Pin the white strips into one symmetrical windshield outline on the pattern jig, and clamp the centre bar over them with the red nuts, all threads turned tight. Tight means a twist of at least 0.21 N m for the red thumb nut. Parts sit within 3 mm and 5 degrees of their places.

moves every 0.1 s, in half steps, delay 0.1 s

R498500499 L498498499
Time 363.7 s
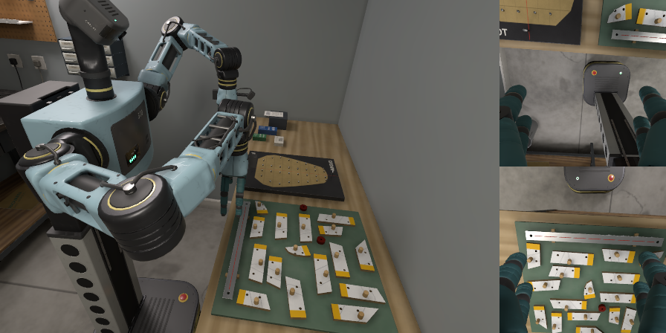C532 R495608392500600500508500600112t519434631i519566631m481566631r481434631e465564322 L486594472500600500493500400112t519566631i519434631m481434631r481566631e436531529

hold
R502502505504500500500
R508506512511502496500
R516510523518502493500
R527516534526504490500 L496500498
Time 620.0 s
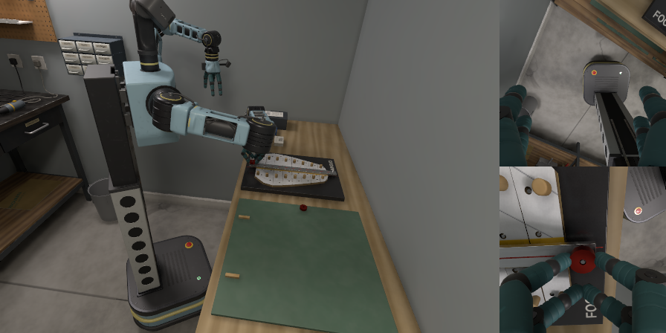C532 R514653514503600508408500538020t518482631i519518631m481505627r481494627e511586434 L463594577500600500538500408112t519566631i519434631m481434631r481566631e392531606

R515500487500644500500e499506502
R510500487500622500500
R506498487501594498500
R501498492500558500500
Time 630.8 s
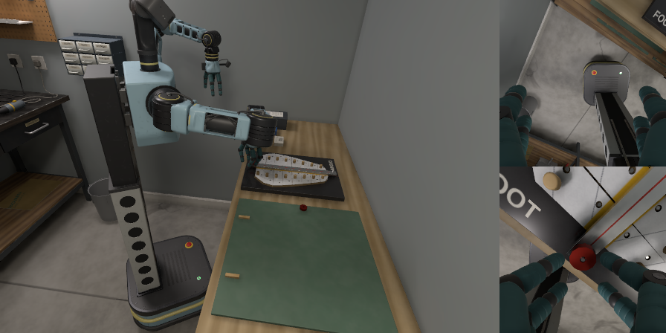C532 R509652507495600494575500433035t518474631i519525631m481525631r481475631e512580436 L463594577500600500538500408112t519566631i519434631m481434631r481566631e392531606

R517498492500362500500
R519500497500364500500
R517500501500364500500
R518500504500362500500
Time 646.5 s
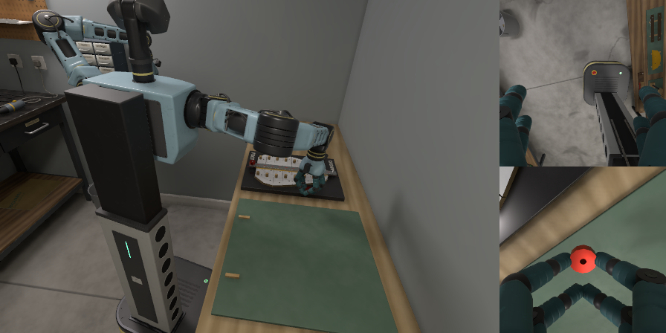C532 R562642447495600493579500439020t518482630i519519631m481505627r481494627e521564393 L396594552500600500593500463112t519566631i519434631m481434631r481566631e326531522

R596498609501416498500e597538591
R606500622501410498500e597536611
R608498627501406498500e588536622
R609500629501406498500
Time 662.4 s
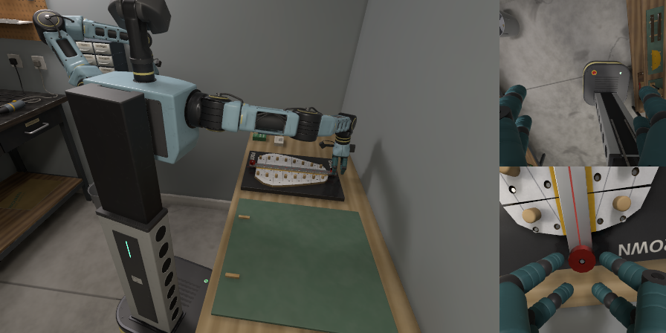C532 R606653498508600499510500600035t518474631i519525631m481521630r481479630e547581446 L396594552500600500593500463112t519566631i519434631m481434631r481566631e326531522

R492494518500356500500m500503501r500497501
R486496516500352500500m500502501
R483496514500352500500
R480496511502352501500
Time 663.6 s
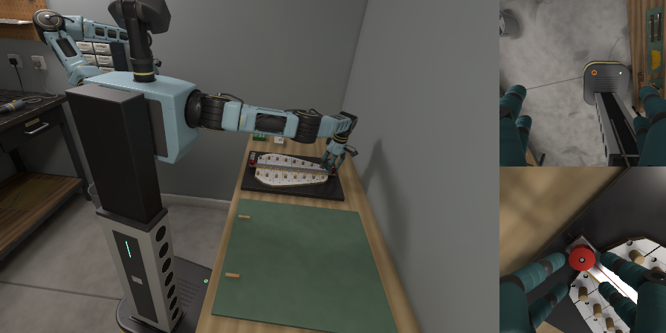C532 R598652501494600506431500428035t518474631i519525631m481525631r481475631e547582446 L396594552500600500593500463112t519566631i519434631m481434631r481566631e326531522

R493498477500352500500
R497498477500352500500
R503496479500350500500
R506498481500350500500
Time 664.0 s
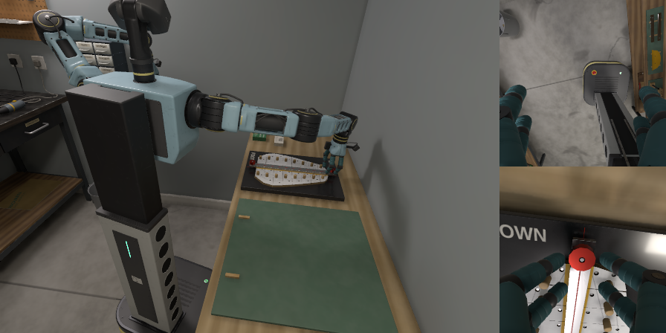C532 R597652497492600498521500402035t518474631i519525631m481525631r481475631e547581446 L396594552500600500593500463112t519566631i519434631m481434631r481566631e326531521

R510498483500352500500
R514498484500352500500
R516498488500352500500
R517498492500366500500
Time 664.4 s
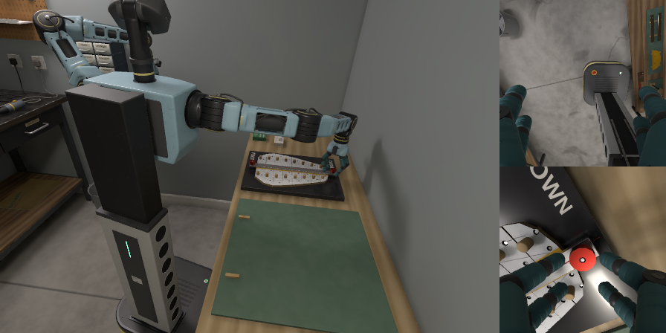C532 R600652494496600493589500454035t518474631i519525631m481525631r481475631e547581446 L396594552500600500593500463112t519566631i519434631m481434631r481566631e326531521

R512498497498390499500
R507498499500424500500
R503498499500458500500
hold
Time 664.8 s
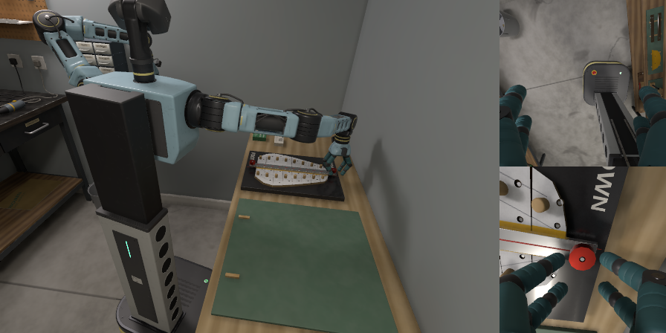C532 R602652493501600491600500510035t518474631i519525631m481525631r481475631e547582446 L396594552500600500593500463112t519566631i519434631m481434631r481566631e326531521

hold
R498498499
hold
Rt500505500i500494500m500495500r500505500
R497500501t500510500i500490500r500509500
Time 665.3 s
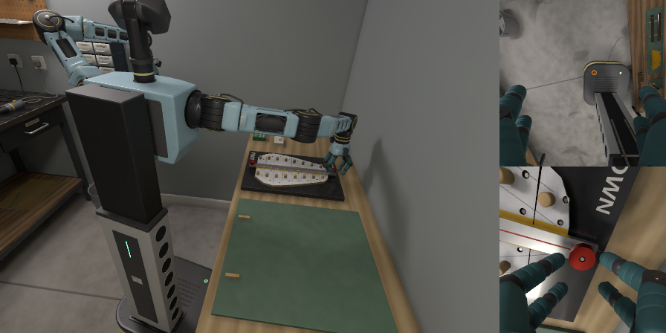C532 R603652493501600492599500517035t518474631i519525631m481525631r481475631e547582446 L396594552500600500593500463112t519566631i519434631m481434631r481566631e326531521

R497502501i500495500m500494500r500504500
Rt500504500i500495500m500494500r500504500
R498502499501504498500t500498500i500500499m500495500r500504500
R496502498501512498500t500505498i500491497m500493497r500507498
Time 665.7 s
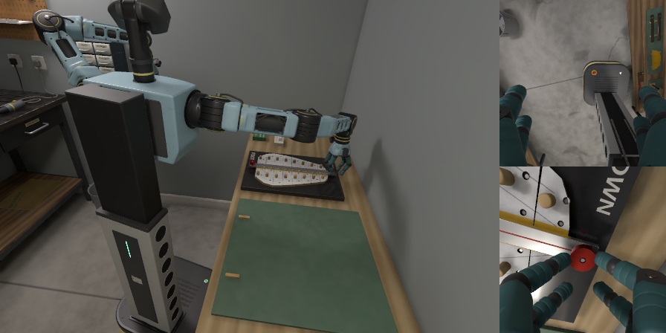C532 R602652494501600492599500517023t518480631i519520631m481518631r481482631e547582446 L396594552500600500593500463112t519566631i519434631m481434631r481566631e326531521

R495502498500524500500t500512496i500483494m500486494r500515495
R490500498500548500500t500517494i500477491m500480491r500520491
R487498499500574500500m500484493r500516492
R484498502500604500500i500477490r500510495
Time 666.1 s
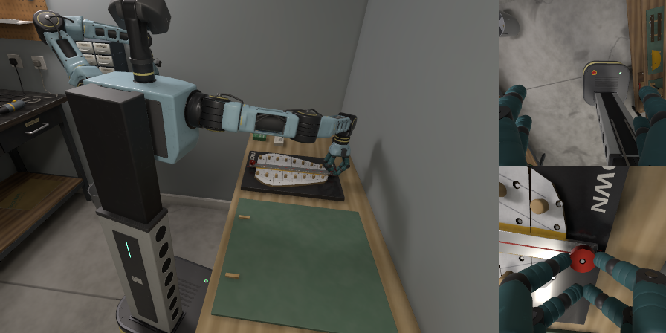C532 R601653494500600492600500493020t518482631i519518631m481506627r481494627e547582446 L396594552500600500593500463112t519566631i519434631m481434631r481566631e326531521

R481498504500626500500e503496508
R481498509500640500500
R484498512500646500500
R486498516500648500500
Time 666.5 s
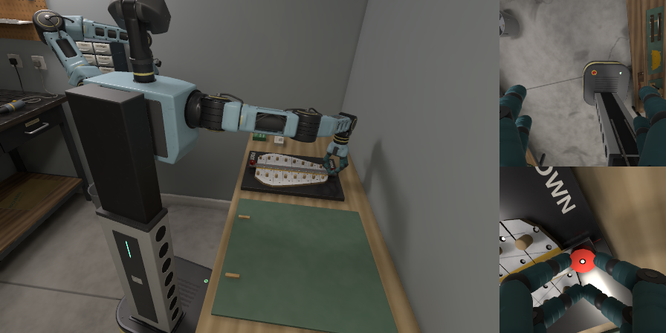C532 R598653495494600494566500425020t518482631i519518631m481506627r481494627e547581447 L396594552500600500593500463112t519566631i519434631m481434631r481566631e326531521

R490498517500648500500
R494498519500646500500
R497500521500646500500
R503498519500648500500
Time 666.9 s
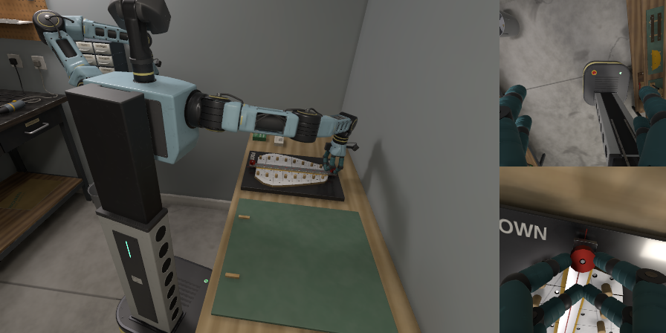C532 R597653498492600500497500400020t518482631i519518631m481506627r481494627e547582447 L396594552500600500593500463112t519566631i519434631m481434631r481566631e326531521

R505498518500648500500
R511498516500648500500
R512498512500648500500
R516498509500648500500
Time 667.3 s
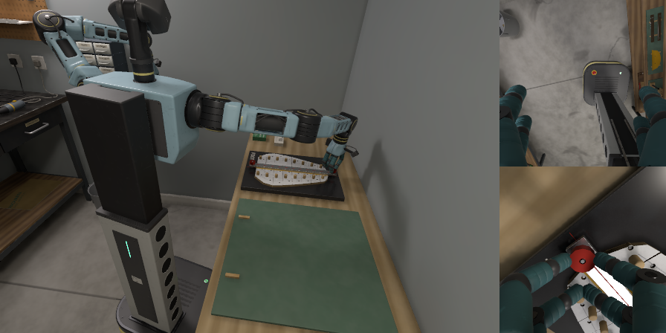C532 R599653502495600507415499447020t518482631i519518631m481506627r481494627e547582446 L396594552500600500593500463112t519566631i519434631m481434631r481566631e326531521

R517498506500648500500e499494502
R518500499500646500500
R517498497500646500500
R515500491500648500500
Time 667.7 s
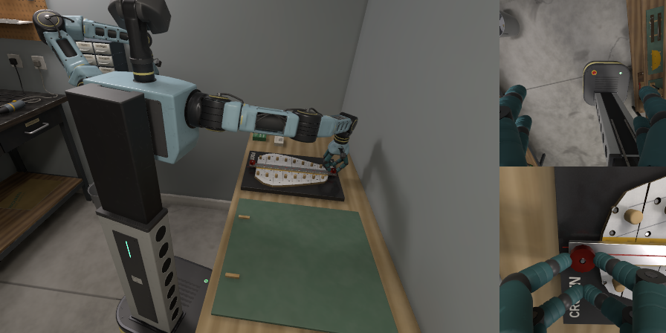C532 R603653502502600508405499530020t518482631i519518631m481506627r481494627e547581446 L396594552500600500593500463112t519566631i519434631m481434631r481566631e326531522

R514498489501648498500
R511498485501648498500
R508498482501648498500
R504498480500648500500
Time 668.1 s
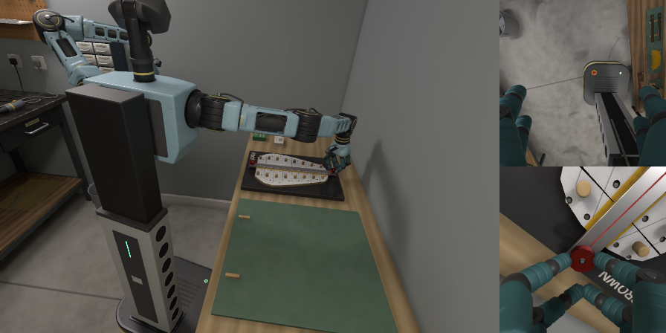C532 R606653500508600504461500592020t518482631i519518631m481506627r481494627e547581446 L396594552500600500593500463112t519566631i519434631m481434631r481566631e326531522

R500500480500644500500
R497500483500622500500
R495498487500594500500
R495498491500558500500
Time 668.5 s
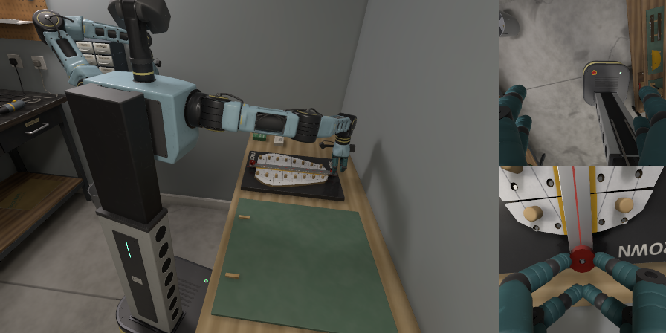C532 R606653496508600498534500594020t518482631i519518631m481506627r481494627e547581446 L396594552500600500593500463112t519566631i519434631m481434631r481566631e326531522

hold
hold
hold
hold
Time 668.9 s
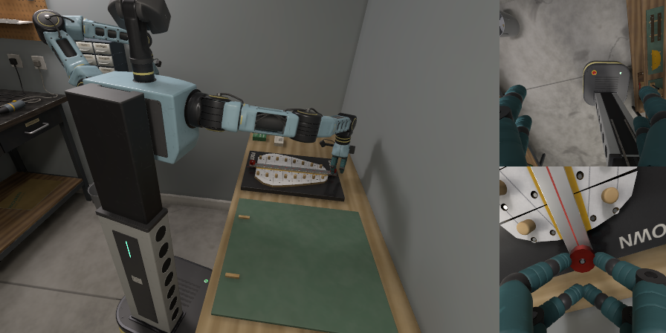C532 R606653496507600496545500589020t518482631i519518631m481506627r481494627e547581446 L396594552500600500593500463112t519566631i519434631m481434631r481566631e326531522

Rt501512496i500482494m500493497r500507497
R498498499500498500500t500504499i500494498m500498499r500502499
R499498502500492500500t500499500i500501500m500501500r500499500
R498498504500480500500t500497500i500503500m500503500r500497500
R499498506500458500500t500495500i500505500m500505500r500495500
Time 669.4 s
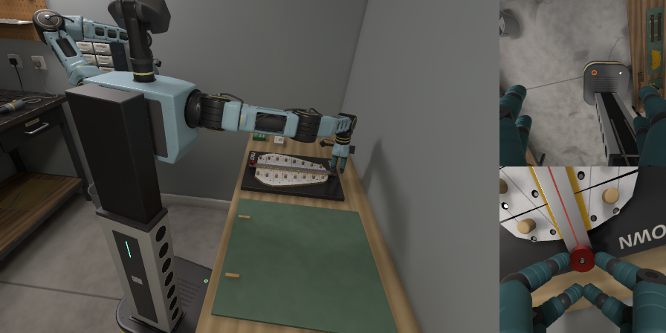C532 R606653496507600497541500591024t518479631i519520631m481508627r481493627e547581446 L396594552500600500593500463112t519566631i519434631m481434631r481566631e326531522

R500498509501432498500t500493500i500508500m500513502r500487502
R499496513501400498500t500494500i500504500m500514503r500486503
R497494516500376500500t500498500i500502500m500512503r500487503e498494499
R493494516500360500500t500501500m500508502e501494503
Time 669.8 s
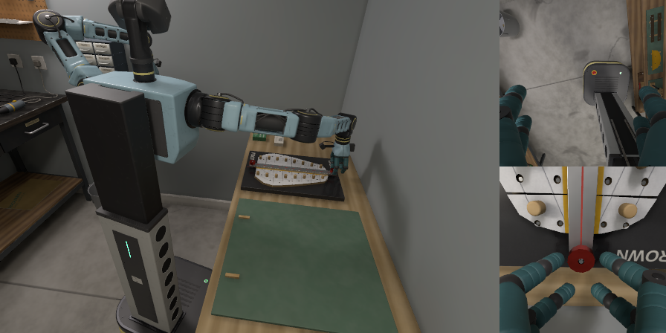C532 R606653498508600500501500600036t518473631i519525631m481519629r481481629e547582446 L396594552500600500593500463112t519566631i519434631m481434631r481566631e326531522

R490494517500354500500r500495501
R486496516500352500500m500503501
R483498514500352500500
R479498508500352500500
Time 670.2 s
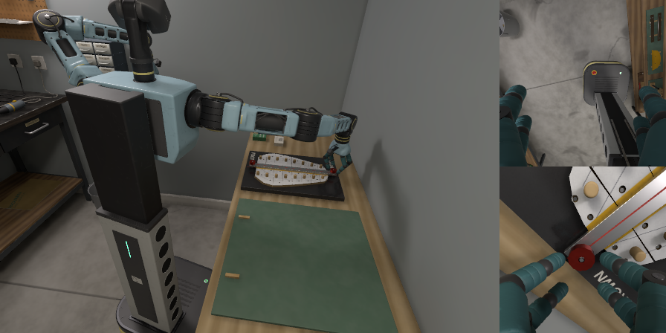C532 R605652501505600506425500566035t518474631i519525631m481524631r481475630e547581446 L396594552500600500593500463112t519566631i519434631m481434631r481566631e326530522

R476498505501352498500
R477498498501352498500
R476498496502352501500
R478496490500352500500
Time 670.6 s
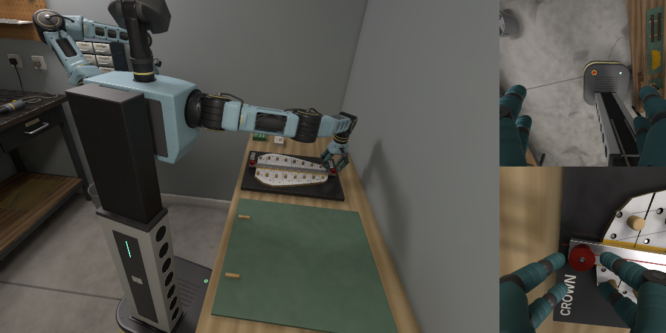C532 R601652502499600508401500486035t518475631i519525631m481525631r481475631e547581446 L396594552500600500593500463112t519566631i519434631m481434631r481566631e326530522

R480498487500352500500
R483498484500352500500
R487498481500352500500
R492498479500352500500
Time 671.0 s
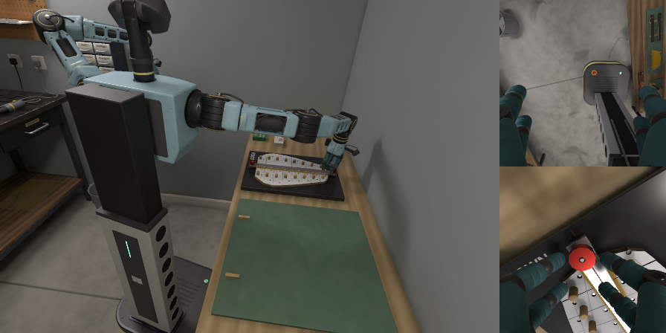C532 R598652500493600504447500415035t518475631i519525631m481525631r481475631e547582446 L396594552500600500593500463112t519566631i519434631m481434631r481566631e326530522

R496498479500352500500
R500498480500352500500e502494510
R504498480500352500500
R508498482500352500500
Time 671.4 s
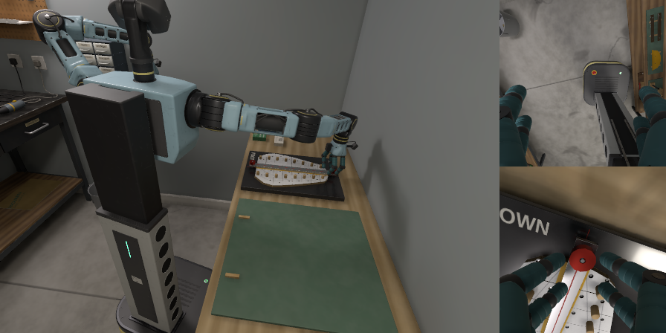C532 R598652497492600497531500405035t518475631i519525631m481525631r481475631e547582447 L396594552500600500593500463112t519566631i519434631m481434631r481566631e326531522

R510498483500352500500
R515496487500352500500
R517498490500352500500
R518498495500352500500
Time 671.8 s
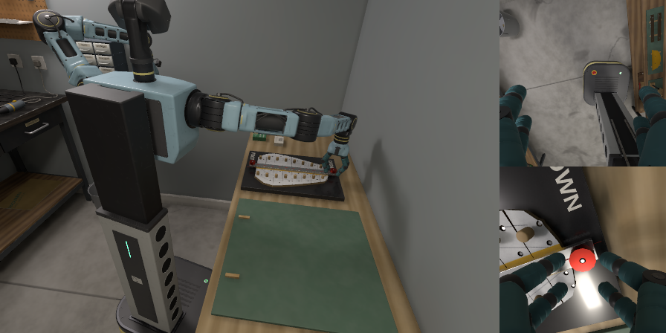C532 R601652494498600492596500473035t518475631i519525631m481525631r481475631e547581447 L396594552500600500593500463112t519566631i519434631m481434631r481566631e326531522

R518498499500356500500
R514498502500376500500
R510498502500404500500
R505498502500442500500
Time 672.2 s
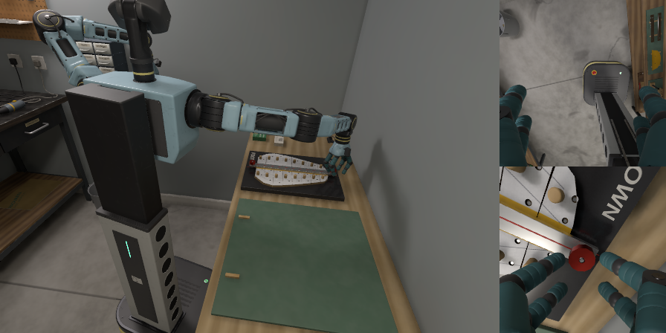C532 R604652494504600493589500546035t518475631i519525631m481525631r481475631e547581446 L396594552500600500593500463112t519566631i519434631m481434631r481566631e326531522

hold
hold
hold
hold
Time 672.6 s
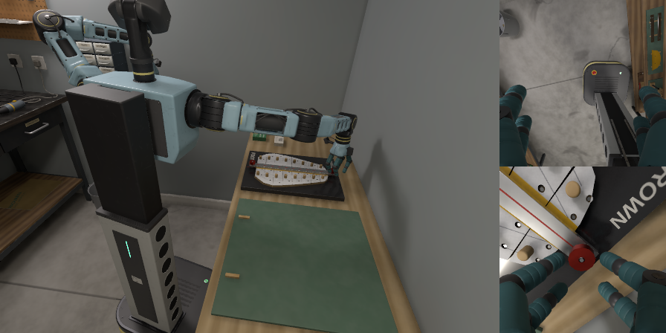C532 R604652494505600493583500556035t518475631i519525631m481525631r481475631e547581446 L396594552500600500593500463112t519566631i519434631m481434631r481566631e326531522

R496500498t500506500i500494500m500494500r500505500
R496502498t500502500i500498500m500498500r500502500
R496502498501502498500t500506498i500490497m500490497r500509498
R496500498501504498500t500505500i500495500m500495500r500504500
R496500498500512500500r500503501
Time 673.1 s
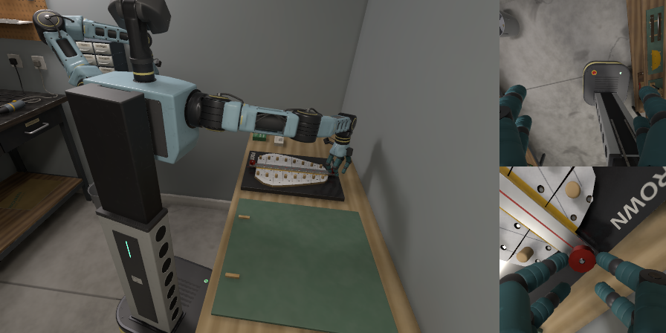C532 R604653494505600493583500556024t518480630i519520630m481518630r481481630e547581446 L396594552500600500593500463112t519566631i519434631m481434631r481566631e326531522

R495498498500524500500t500498501i500502501m500498501r500502501
R491498496500548500500m500498501r500503501
R487500494500572500500t500505498i500493498m500495498r500505498
R483498494500602500500t500512496i500483494m500487495r500513495
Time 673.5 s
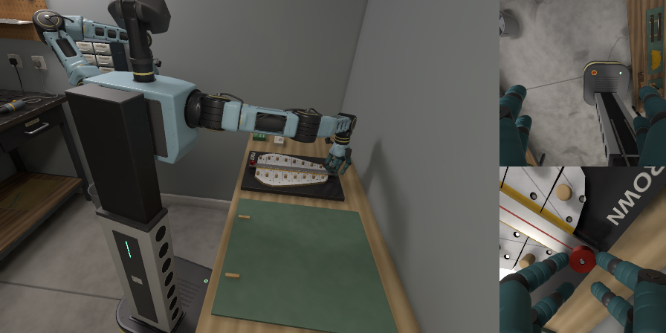C532 R603653494504600492592500540026t518478631i519521631m481516631r481483631e547582446 L396594552500600500593500463112t519566631i519434631m481434631r481566631e326531522

R479498497500626500500t500517494i500476491m500480491r500520491
R478498501500640500500r500516492
R478498505500646500500t500516494i500477490r500511495
R479498508500648500500e499496502
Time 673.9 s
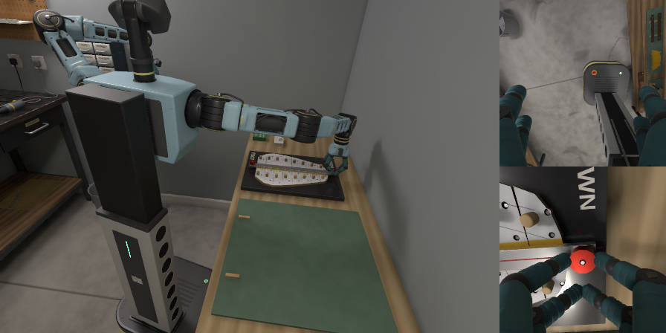C532 R600653494497600492591500459020t518482630i519518631m481505627r481494627e547582447 L396594552500600500593500463112t519566631i519434631m481434631r481566631e326531522

R482498512500648500500e499494502
R485496515500648500500
R488498517500646500500
R492498518500646500500
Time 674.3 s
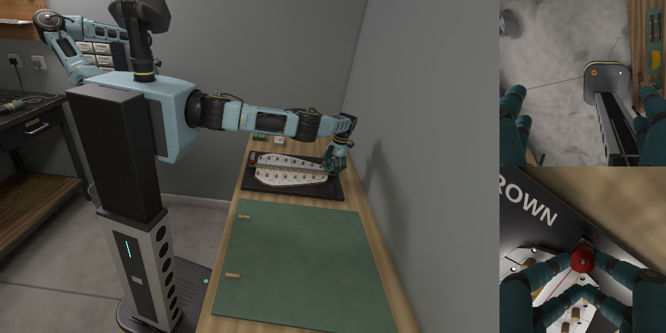C532 R598653497492600497528500404020t518482630i519518631m481505627r481494627e547581447 L396594552500600500593500463112t519566631i519434631m481434631r481566631e326530522

R496498520500646500500
R501498518500648500500
R505498518500648500500
R509496515500648500500
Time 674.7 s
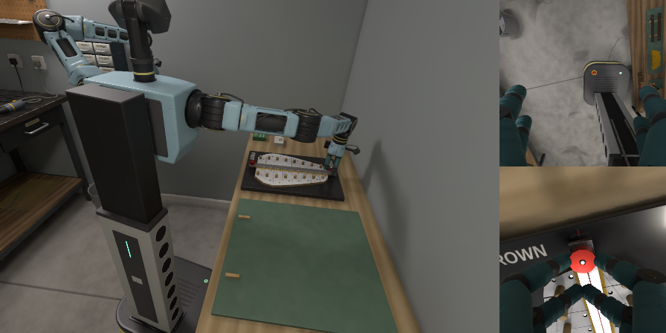C532 R598653500493600504445500416020t518482630i519518631m481505627r481494627e547582446 L396594552500600500593500463112t519566631i519434631m481434631r481566631e326531522

R512498512500648500500
R514498508500648500500
R515498505500646500500
R517498501500646500500
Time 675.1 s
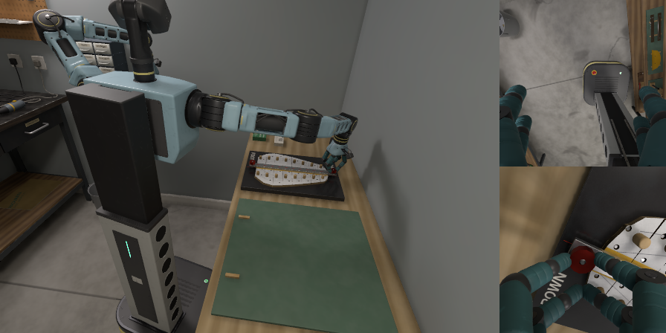C532 R601653502498600508401499488020t518482630i519518631m481505627r481494627e547582446 L396594552500600500593500463112t519566631i519434631m481434631r481566631e326531522

R517498497500646500500
R515498491501648498500
R514498489501648498500e502492501
R511498485500648500500
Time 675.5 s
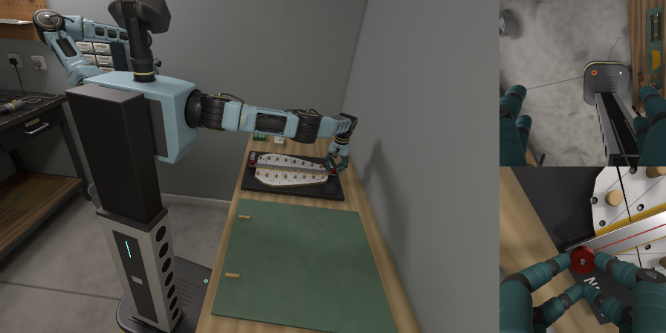C532 R605653501505600506426499567020t518482630i519518631m481505627r481494627e547582446 L396594552500600500593500463112t519566631i519434631m481434631r481566631e326531522

R508498482500648500500
R504498480500648500500
R500498480500644500500
R497498483500622500500
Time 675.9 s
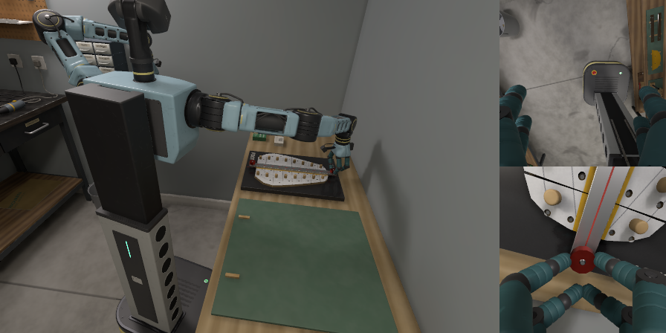C532 R606653498508600500503499600020t518482630i519518631m481505627r481494627e547581446 L396594552500600500593500463112t519566631i519434631m481434631r481566631e326530522

R495498487498594499500
R495498491498558499500
hold
hold
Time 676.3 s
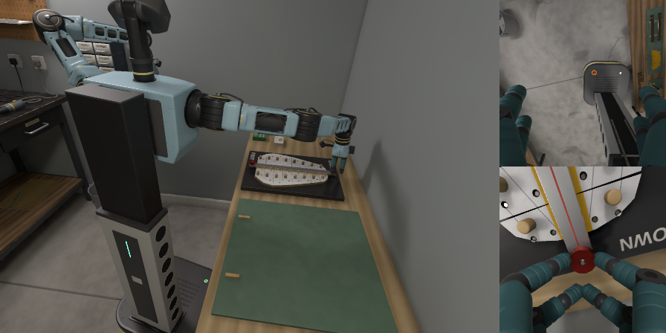C532 R605653496507600496544500590020t518482630i519518631m481505627r481494627e547581446 L396594552500600500593500463112t519566631i519434631m481434631r481566631e326530522

hold
hold
Rt501511496i500482493m500493496r500507496
R498498499501498498500t500504499i500494498m500498499r500502499
R500498500501490498500t500499500i500501500m500501500r500499500
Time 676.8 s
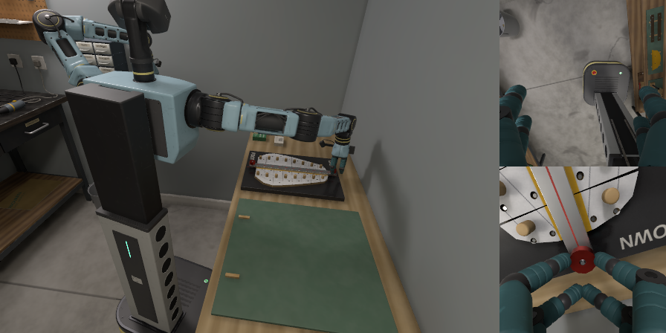C532 R605653496508600496545500589021t518481630i519518631m481506627r481493627e547581446 L396594552500600500593500463112t519566631i519434631m481434631r481566631e326530522

R499498502500480500500t500497500i500503500m500503500r500497500
R500496504500458500500t500495500i500505500m500505500r500495500
R500496509500432500500t500493500i500507500m500513502r500487502
R499494513500402500500t500495500i500505500m500515503r500486503
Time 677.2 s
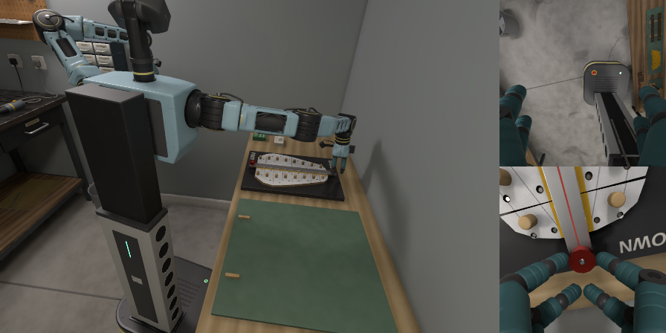C532 R606653497508600498525500597031t518476631i519523631m481511627r481488627e547581446 L396594552500600500593500463112t519566631i519434631m481434631r481566631e326530522

R497494516500380500500t500498500i500502500m500513503r500488503
R493494516500368500500m500508502r500492502
R490494517500362500500m500505501
R486496516500360500500m500503501
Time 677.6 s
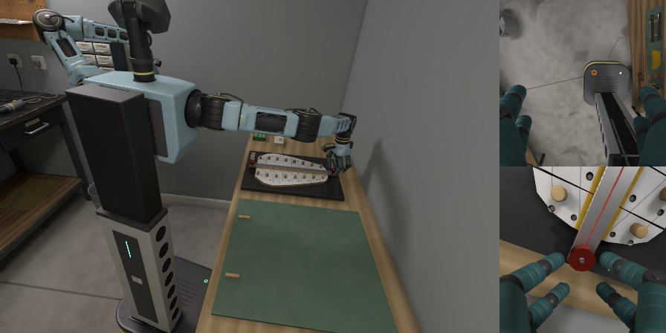C532 R605653500507600504454500589035t518474631i519525631m481524630r481476630e547581446 L396594552500600500593500463112t519566631i519434631m481434631r481566631e326530522

R483496514500358500500
R481498509500358500500
R478498505502360501500
R478498501502360501500e499496502
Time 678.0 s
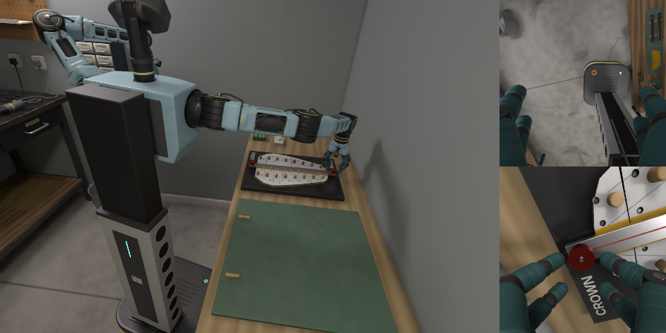C532 R603652502503600508406500535035t518474631i519525631m481525631r481475631e547582446 L396594552500600500593500463112t519566631i519434631m481434631r481566631e326530522

R477498498500360500500
R479498493501360498500
R481498489500360500500
R482498486500360500500
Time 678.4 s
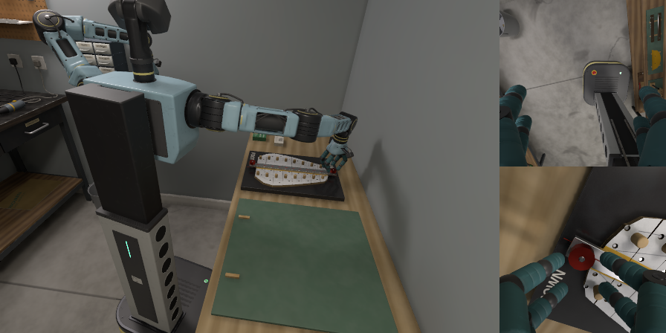C532 R599652501495600507416500446035t518474631i519525631m481525631r481475631e547581446 L396594552500600500593500463112t519566631i519434631m481434631r481566631e326531522

R485498485500358500500
R488498482500358500500
R491498481500358500500
R496498479500360500500
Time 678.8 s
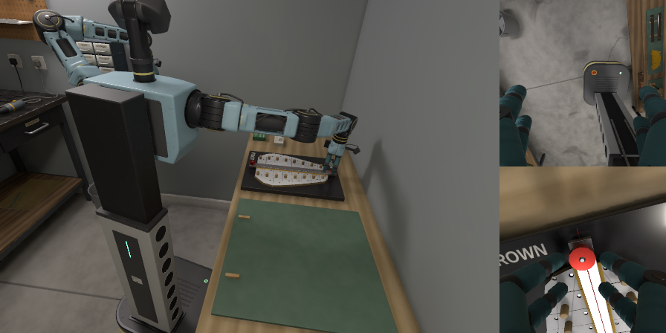C532 R597653499492600501483499401035t518474631i519525631m481525631r481475631e547582446 L396594552500600500593500463112t519566631i519434631m481434631r481566631e326531522

R499498478500360500500
R504496480500360500500
R508496482500360500500
R511498485500360500500
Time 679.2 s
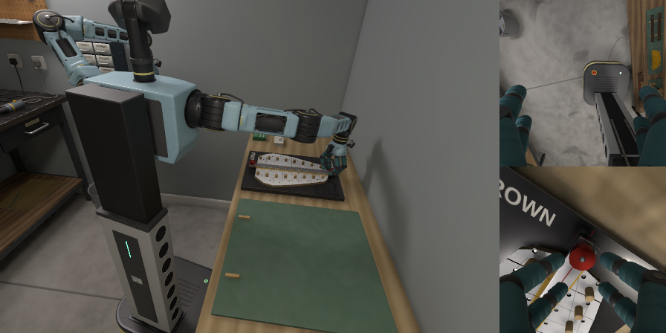C532 R598652495494600495561499421035t518474631i519525631m481525631r481475631e547582446 L396594552500600500593500463112t519566631i519434631m481434631r481566631e326531522

R515498487500360500500
R517498492500358500500e499494502
R518498495500362500500e499494502
R514498498500382500500e501494503
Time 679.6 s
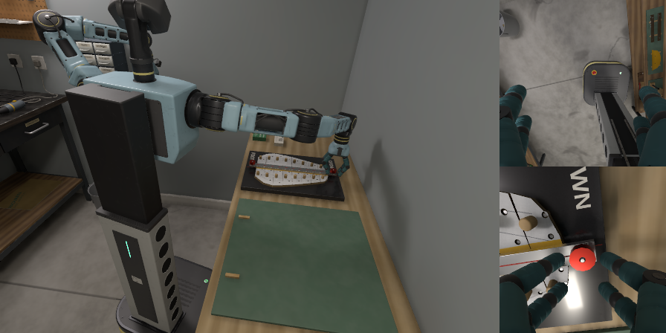C532 R601652494499600492598500481035t518474631i519525631m481525631r481475631e547582446 L396594552500600500593500463112t519566631i519434631m481434631r481566631e326531522

R511498500500408500500
R504498500500444500500
hold
R498498499
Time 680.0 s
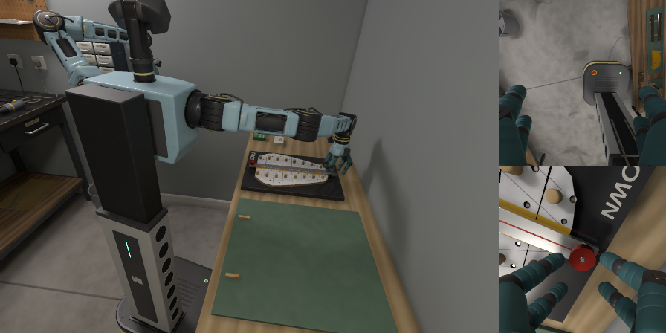C532 R603652494503600492595500532035t518474631i519525631m481525631r481475631e547581446 L396594552500600500593500463112t519566631i519434631m481434631r481566631e326531522

hold
hold
R498500499t500505500i500495500m500495500r500505500
R498502499t500511500i500488500m500488500r500511500
R499504497t500511500
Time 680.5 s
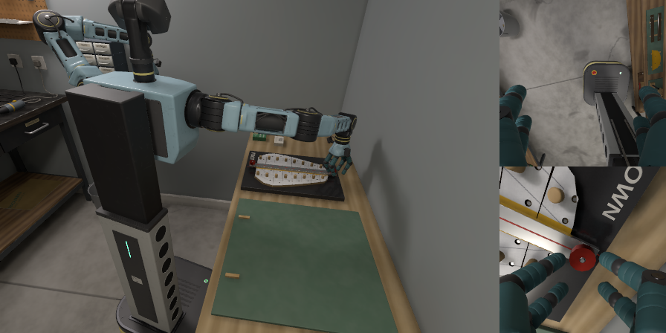C532 R603653494503600492594500533031t518476631i519523631m481523631r481477631e547581446 L396594552500600500593500463112t519566631i519434631m481434631r481566631e326531521

Rt500502499i500497499m500497499r500503499
Rt500508496i500486494m500488494r500512495
R498500499500504500500t500517492i500473486m500477488r500522488
R496500498500512500500t500521490i500468482m500472484r500527484
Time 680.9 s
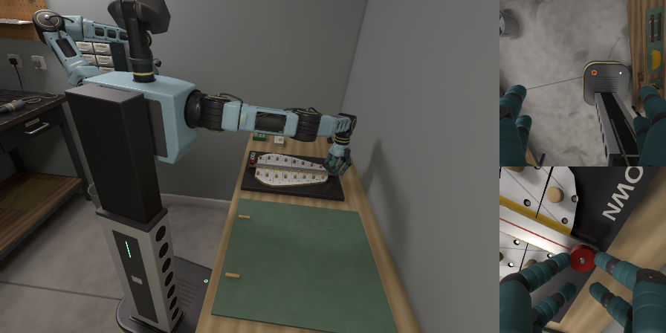C532 R603653494503600492595500532020t518481630i519518630m481508627r481492627e547581446 L396594552500600500593500463112t519566631i519434631m481434631r481566631e326531522

R495498498500524500500t500520491i500469483m500481489r500519489
R490498498500548500500t500522491i500468483m500482490r500519490
R488498497500574500500
R483498499500602500500
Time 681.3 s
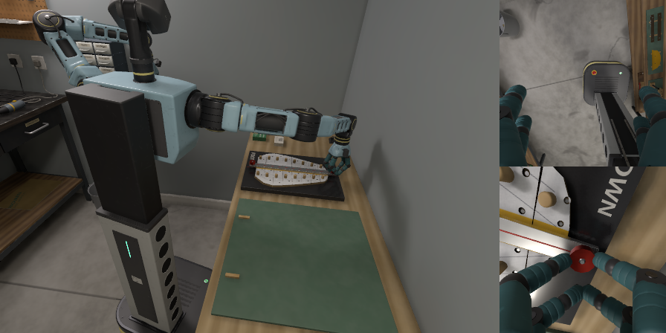C532 R602653494501600492600500509019t518482630i519517630m481505626r481495626e547581447 L396594552500600500593500463112t519566631i519434631m481434631r481566631e326531521

R479498502500622500500
R480498506500636500500
R481498509500642500500
R484498512500642500500
